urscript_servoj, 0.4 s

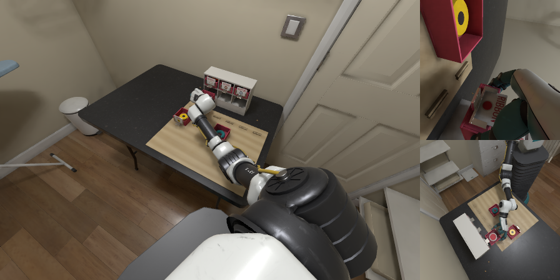R joints 33 20 66 -10 -37 -38, 652 -504 836, 31 -78 -54, 92 38 -1, 79, tips 16 1 125, 24 95 126, 6 95 125, -10 43 56, -22 41 51. Torso joints 295. Base. Head -40 49. Camera 87 -54 1387, 44 -42 -79, -64 -77 5
servoj([0.5770, 0.3457, 1.1577, -0.1806, -0.6419, -0.6687])
rq_move(46)
set_thumb([0.016, 0.001, 0.125])
set_index([0.024, 0.095, 0.126])
set_middle([0.006, 0.095, 0.125])
set_ring([-0.010, 0.043, 0.056])
set_little([-0.022, 0.041, 0.051])
set_torso([0.295])
set_base([0.000, 0.000, 0.0000])
set_head([-0.6982, 0.8543])

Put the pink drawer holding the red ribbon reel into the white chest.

servoj([0.7109, 0.3936, 0.9000, -0.0893, -0.4965, -0.7654])
rq_move(84)
set_thumb([0.016, 0.022, 0.125])
set_index([0.023, 0.082, 0.127])
set_middle([0.006, 0.084, 0.125])
set_ring([-0.010, 0.044, 0.056])
set_little([-0.021, 0.041, 0.051])
